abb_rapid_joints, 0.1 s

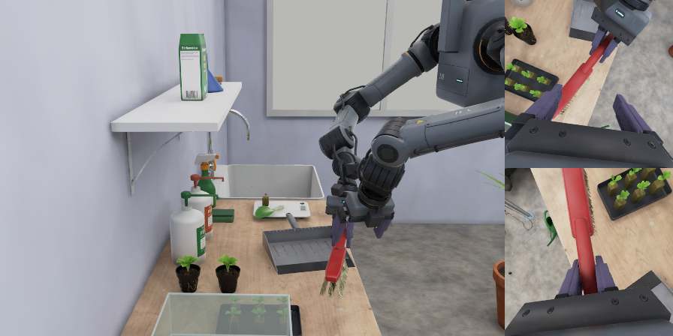R joints 52 6 -88 82 -51 -32 -110, 386 152 150, 10 41 -91, 97 -24 0, 26. L joints 39 77 -66 117 -49 1 -137, 371 283 237, 12 -48 -87, -97 -23 0, 94. Torso joints 693. Base. Camera 576 1325 688, 4 -96 -27, -100 -4 -1
T_ROB_R: MoveAbsJ [52.1,6.0,-88.4,82.0,-51.2,-31.5,-110.4], vmax, fine, tool0;
T_ROB_R: g_MoveTo 26.2;
T_ROB_L: MoveAbsJ [39.1,77.1,-65.8,116.5,-49.2,0.9,-136.7], vmax, fine, tool0;
T_ROB_L: g_MoveTo 94.0;
Set_torso [693.3];
Set_base [0.0,0.0,0.0];

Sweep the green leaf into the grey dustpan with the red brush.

T_ROB_R: MoveAbsJ [52.1,6.6,-88.4,82.6,-50.7,-31.4,-110.6], vmax, fine, tool0;
T_ROB_R: g_MoveTo 0.4;
T_ROB_L: MoveAbsJ [39.1,76.9,-65.8,116.5,-49.3,0.7,-136.6], vmax, fine, tool0;
Set_base [3.8,-39.2,0.0];
